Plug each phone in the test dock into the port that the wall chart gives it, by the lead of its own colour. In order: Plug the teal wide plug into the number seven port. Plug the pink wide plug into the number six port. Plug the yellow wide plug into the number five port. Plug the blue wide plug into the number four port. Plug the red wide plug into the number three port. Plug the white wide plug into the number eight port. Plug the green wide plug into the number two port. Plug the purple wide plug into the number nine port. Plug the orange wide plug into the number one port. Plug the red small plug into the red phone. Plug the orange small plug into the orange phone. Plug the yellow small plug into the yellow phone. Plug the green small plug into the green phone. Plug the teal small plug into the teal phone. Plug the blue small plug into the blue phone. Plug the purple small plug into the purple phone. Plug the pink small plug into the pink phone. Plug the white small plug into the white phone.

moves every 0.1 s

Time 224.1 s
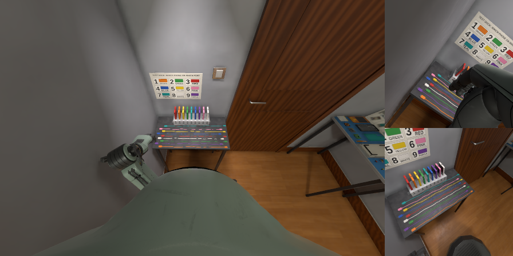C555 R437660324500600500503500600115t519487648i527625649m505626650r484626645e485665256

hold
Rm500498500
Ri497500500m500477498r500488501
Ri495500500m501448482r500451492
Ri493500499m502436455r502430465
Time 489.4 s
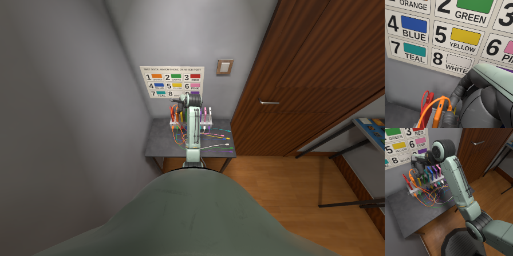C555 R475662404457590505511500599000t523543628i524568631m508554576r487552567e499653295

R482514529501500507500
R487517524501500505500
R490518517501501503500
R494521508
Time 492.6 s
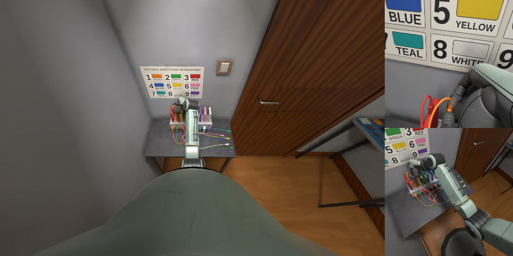C555 R470677417450586510512496599000t523542628i524569630m508554576r487552567e499652298

hold
hold
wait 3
R499506500t501509496i502491496
R499504500t500500501i500500501
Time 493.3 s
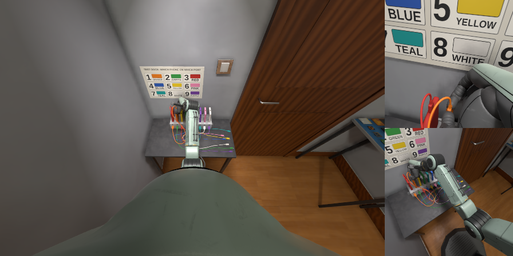C555 R470678417450586509512496599000t524542628i525568630m508554576r487552567e499652298

R500501500t500499500i500501500
R500499500t500499500
Rt500499500i500501500
R501499500t500499500i500501500
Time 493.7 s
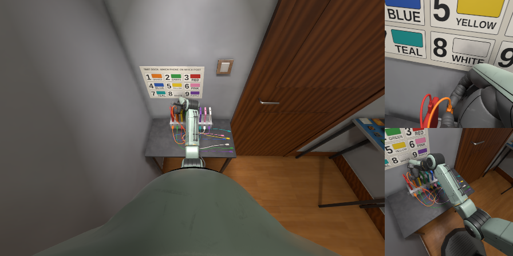C555 R470677416451586509512497599003t524540628i524570630m508554576r487552567e499652297

R505494500t500498500i500502500
R510488500t500498500
R513486500
R514487499i499502500m500499504r500498503
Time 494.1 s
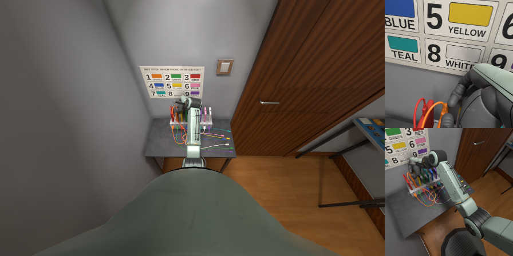C555 R474673416451586509512497599006t524539628i524572630m508554576r487552567e500651298

R509491499t499501500m500498508r500497507
Rm500499507
Rr500499504
Ri500502500
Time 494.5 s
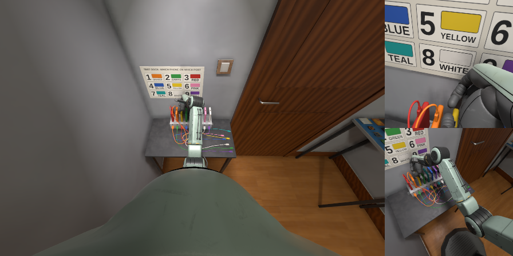C555 R476671416451586509512497599004t523539628i524573630m508553583r487549574e501651299

R501499500
R509492495
R518484488
R523481477m500499502r500500502
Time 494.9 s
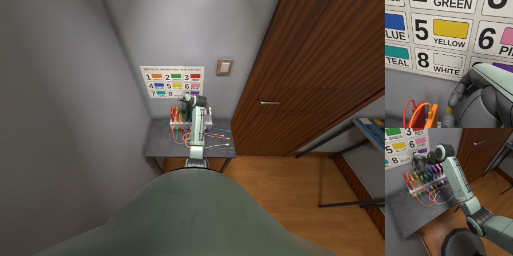C555 R482666412451586509512496599005t523540628i524574630m508553584r487549575e503652297

R526482468500500499500t500499500m499499504r500499503
R531489465499500497500m499500504r500499504
R535498467499500495500m500500503
R540508475499500492500m500500502r500500502
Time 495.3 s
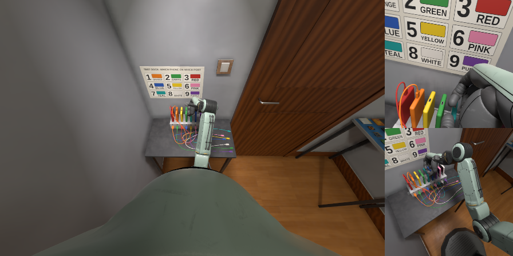C555 R496663398456589510513495599006t523539628i524575630m508552588r487548579e507656289

R543516483498500489500
R544520487498500487500
R543521488498500486500
R543521488498501486500
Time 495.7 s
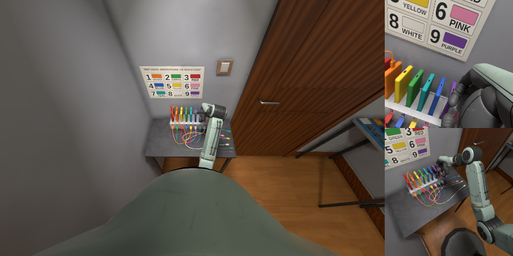C555 R516672391474596508513495599006t523539628i524575630m508552589r487548579e510658283

R544521487498501487500
R543520488499501487500
R543520488499501486500
R543521488499501486500
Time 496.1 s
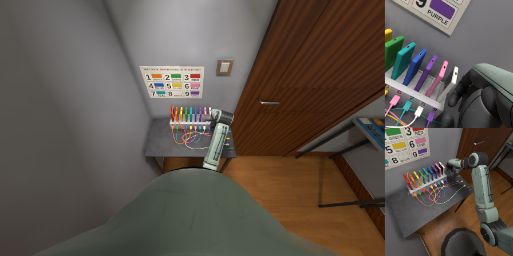C555 R537681385494600506513495599006t523539628i524575630m508552589r487548579e512660279

R544521488499501486500
R543521488499501486500
R543522488499501486500
R542522488499501487500
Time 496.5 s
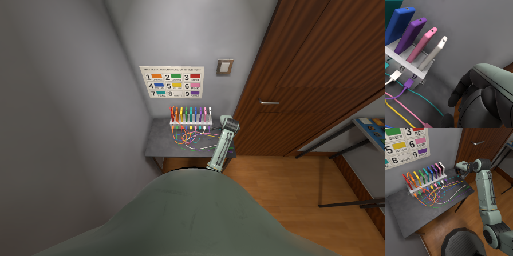C555 R557690380514599504513494599006t523539628i524575630m508552589r487548579e513661274

R540523489499501487500
R531526492499501490500
R520529495500500493500
R509531497
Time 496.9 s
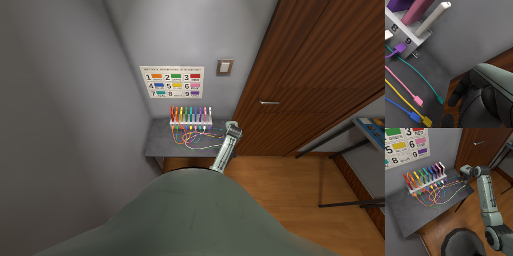C555 R569702376526597503513494599006t523539628i524575630m508552589r487548579e514662271

R502529499
R499517500
R499505500
hold
hold
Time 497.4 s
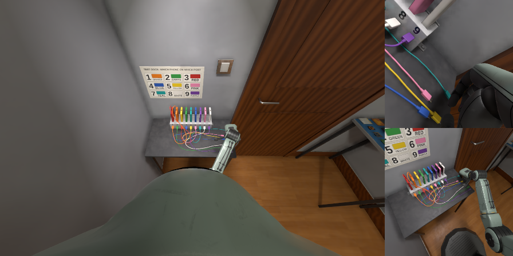C555 R570708376526596503513493599006t523539628i524575630m508552589r487548579e513663269

R500503500500500505500
R501506501501501510500
R502507501501501514500
R501508500501500516500
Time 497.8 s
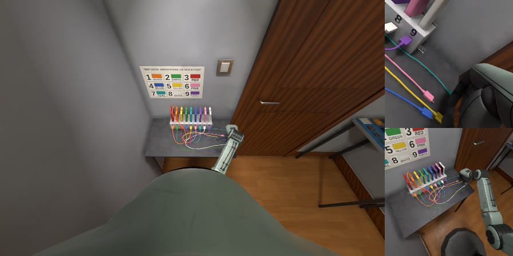C555 R569711376514599504515494599006t523539628i524575630m508552589r487548579e516662271

R502508500501500516500
R502508500501500515500
R501508500501500512500
R500509500500500509500
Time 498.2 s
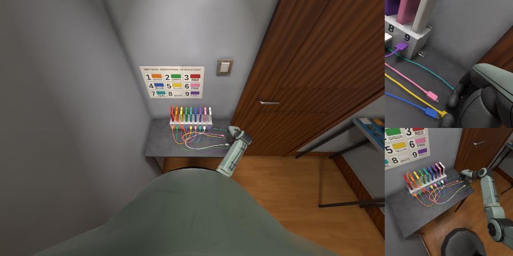C555 R569715376492600506515496599006t523539628i524575630m508552589r487548579e522660274

R500511500500501505500
R500511500
R500506500500500500500
Rt499499501
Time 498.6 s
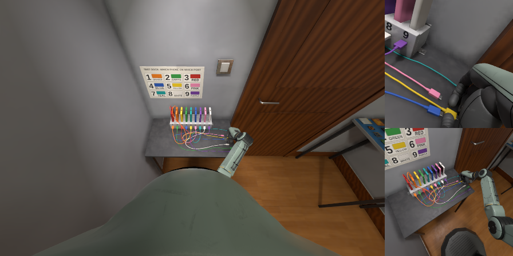C555 R569718377487599505516497599005t523539628i524575630m508552589r487548579e523659276

hold
Rt499500501i500499500
Rt499503501i500495500
hold
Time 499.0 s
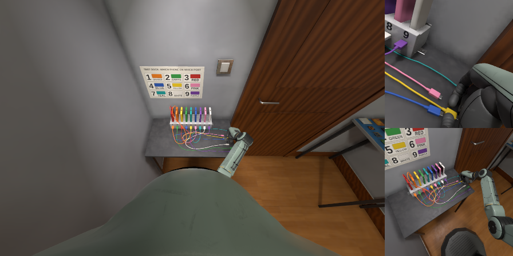C555 R569718377487599505516497599004t523540628i524573630m508552589r487548579e523659276

R500503499t499503501i500495500
Rt500503501i501495500
Rt499499500i500499499
Rt500501499i501498498m500500497r500500497
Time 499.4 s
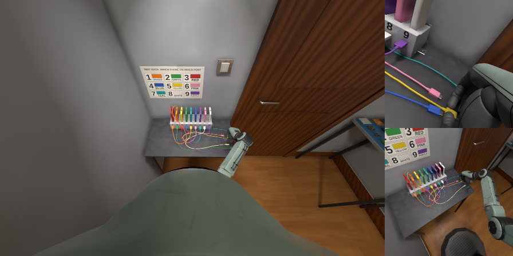C555 R569718377487599506516497599000t523542628i524570631m508552589r487548579e523659276

Rm500500496r500500496
Rt500502500i501496499
Ri500497499m500500496r500500497
Rm500500496r500500497
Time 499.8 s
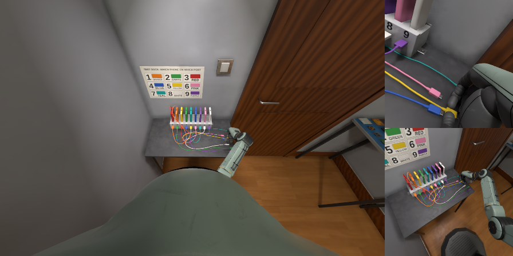C555 R569718377487599506516497599000t523542628i525569630m508552584r487548575e523659276

Ri500497499m500500496r500500497
Rm500500496r500501497
Rr500501497
hold
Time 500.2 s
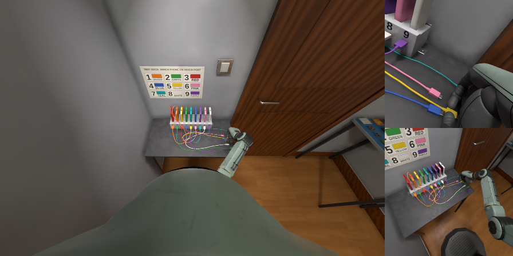C555 R569718377487599506516497599000t523542628i524569630m508552579r487549571e523659276

R500502500m500501499r500501498
R500497500
R500491500
R504489500499499502500t500504499r500501500
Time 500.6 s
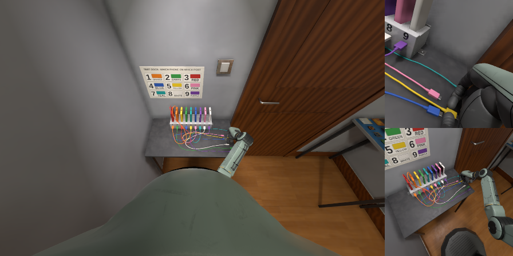C555 R569716376487599505516497599000t523542628i524569630m508553578r487550569e523659275

R510492500498497504500
R518497501496495507500
R524501501495494510500
R525501501495494510500
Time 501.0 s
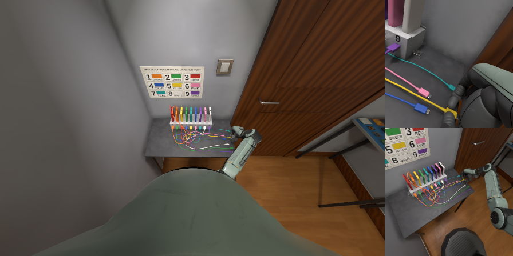C555 R576715376477597499509503600000t522542628i524569631m508553578r487551569e533653283

R522501501495494508500
R518502501496495507500
R513505500497497505500
R509508500498498503500
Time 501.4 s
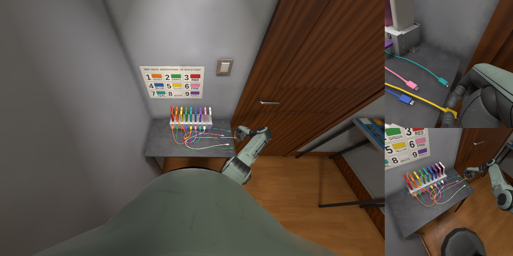C555 R583716376466594491501510600000t522542628i524569631m508553578r487551569e547641292

R504510500
R501508500t500502499i500498499
R499504499t500501500i500499500
Rt500499500i500501500
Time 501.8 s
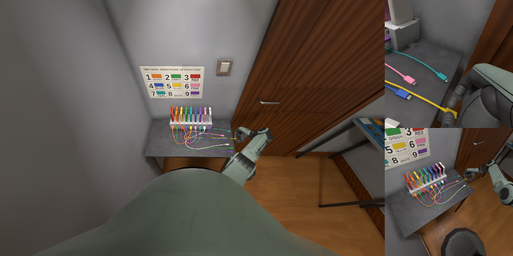C555 R584719376465593490500511599000t522542628i524569631m508553578r487551569e550637294

hold
Rt500498500i500501500
Ri500502500
Rt500496500i499504500
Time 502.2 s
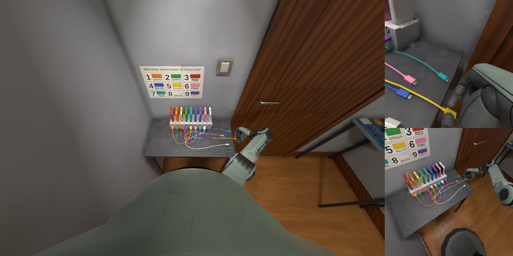C555 R584719376465593490500511599003t522540629i524571631m508553578r487551569e550638294

R500500500t500498500m500499504r500499503
Rm500500507r500499506
Rm500500507r500499507
Rm500500506r500499506
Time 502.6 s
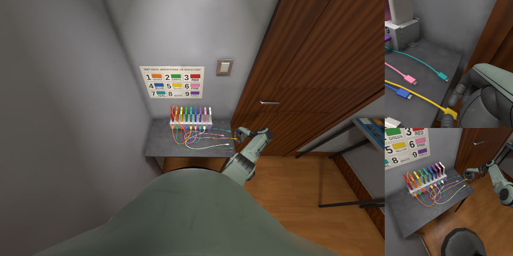C555 R584719376465593490500511599006t522538629i524574631m508553584r487550575e550638294

Rm500500503r500499504
Rm500500503r500499503
Rm500500502
Rm500500502
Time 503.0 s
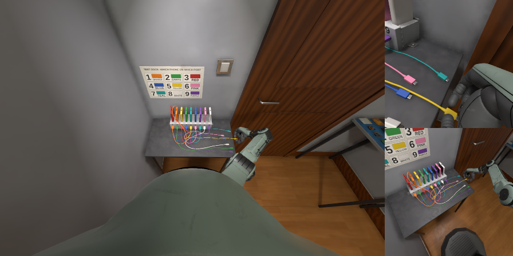C555 R584719376465593490500511599006t522538629i524575631m508552589r487549580e550638294

R500500500500500497500
R500500500501500491500
R498500500501500486500
R497500500501500484500
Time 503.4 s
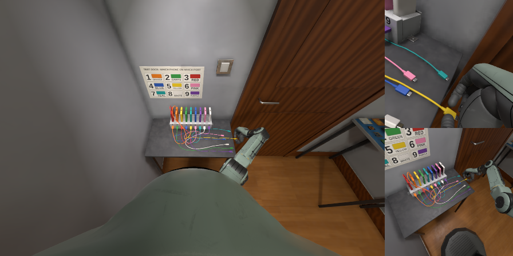C555 R584719376480598491502509600006t522538629i524575631m508552589r487549580e543644290

R498500500502501483500
R498500500502501482500
R499500499502500482500
R499500499502500482500
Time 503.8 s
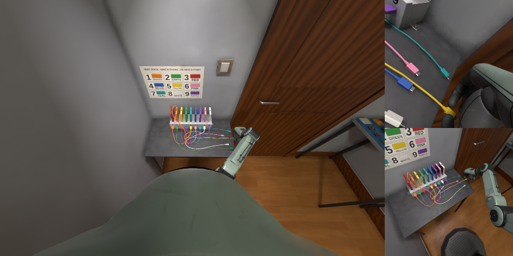C555 R585719376507600494505506600006t522538629i524575631m508552589r487548580e532653283

R498501500501500482500
R498501500501500482500
R498500500502501482500
R498500499502501482500
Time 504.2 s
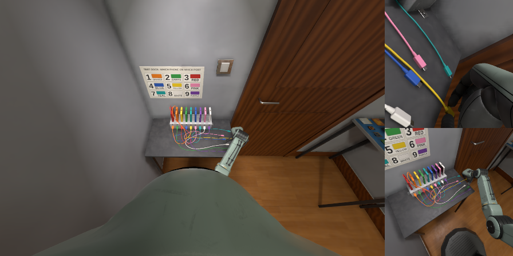C555 R586719376534594496507502600006t522538629i524575631m508552589r487548580e522658277

R498501499502500481500
R498501500502500481500
R498501500502500482500
R499501499502500482500
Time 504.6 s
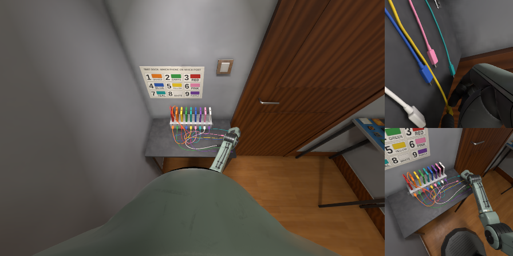C555 R586719376558581498507497600006t522538629i524575631m508552589r487548580e514662272

R499501499502501482500
R498501500501501483500
R498501500501500484500
R499500500501500488500
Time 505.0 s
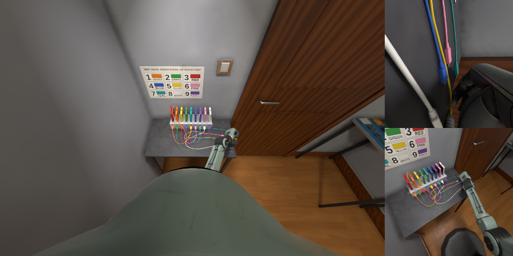C555 R586718376576565499507494600006t522538629i524575631m508552589r487548580e510663269

hold
hold
Ri500499499
Rt500503500i501495499
R499500500t500504500
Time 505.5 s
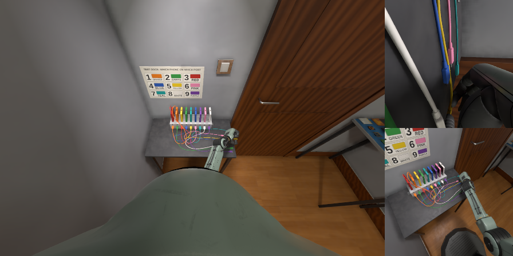C555 R587718376578563499507493600005t522539629i524573630m508552589r487548580e509663269

Rt500504500i501495500
Rt500503500i500496500
Rt501500499i500499499r500500499
Rt501502498i500498498m500500496r500500497
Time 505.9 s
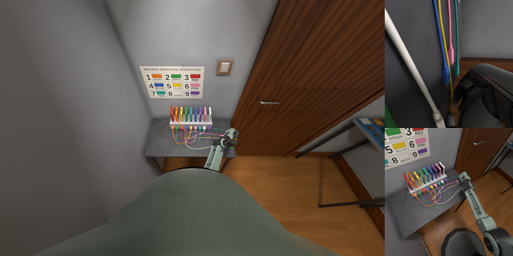C555 R586718376578563499507493600001t522541629i524570631m508552589r487549580e509663269

Rr500500496
Rt500504499i500496499m500500496
Rm500500496r500500497
Rm500500496r500500497
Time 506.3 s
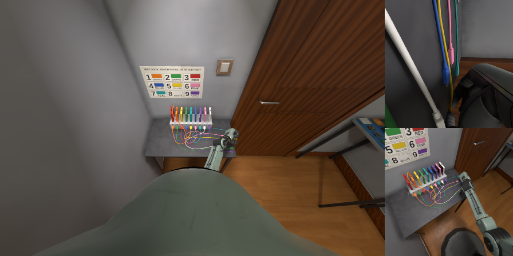C555 R586718376578563499507493600000t522542628i524569630m508552584r487549575e509663269

Rt501503499m500500496r500500497
Ri501497498m500500496r500501497
hold
Rt501508496i501492496m500501499r500501498
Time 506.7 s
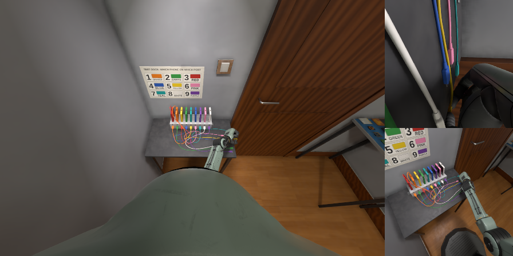C555 R586718376578563499507493600000t522542628i525569630m508553579r487549572e509663269

Rt502514493i502487493r500501499
R501497500t502517491i503484490m500501499r500501498
R502491500m500501498r500501498
R501484500t503518491i503483490m500500497r500501498
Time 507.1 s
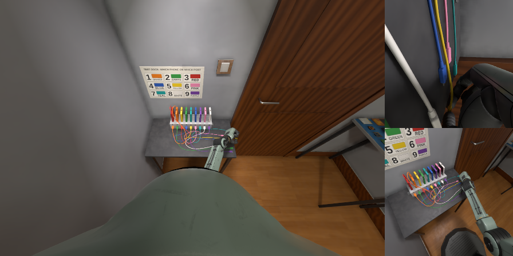C555 R587716376578563499507493600000t522543628i527569630m508554578r487551569e509663268

R499478499500500502500m500500498
R496472499500500506500r500501499
R493466500501500512500
R491462501501500516500
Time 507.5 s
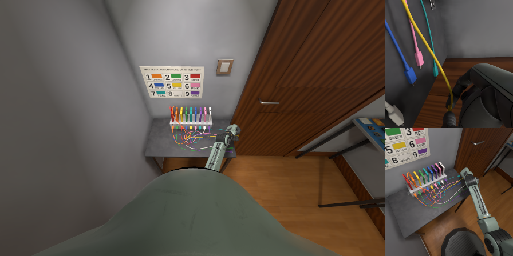C555 R585705376571570500507493599000t521543628i526569631m508554576r487552568e509664267

R489461501500500518500
R484462502500500519500
R478464504500500519500
R471468506500500518500
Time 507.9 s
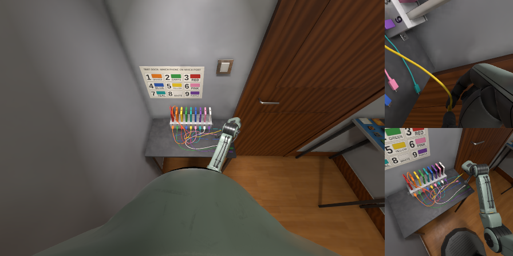C555 R576689377550587501508494599000t522543628i526568631m508554576r487552568e512662272

R463472508500500518500
R458477509500501517500
R455482511500501516500
R453486511500500515500
